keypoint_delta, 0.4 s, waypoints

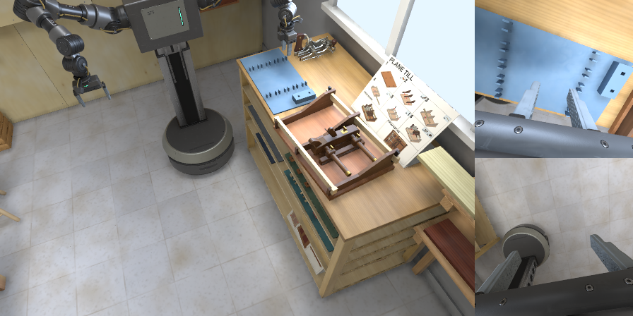R -762 1003 1166, 0 100 0, -94 0 -33, 110. L 159 1030 1480, 0 100 0, 42 0 -91, 44. Base. Camera 1216, -7 79 61, 100 9 0

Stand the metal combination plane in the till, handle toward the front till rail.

R500500501501499499501499499 L568504638469499488475499491 B500500500
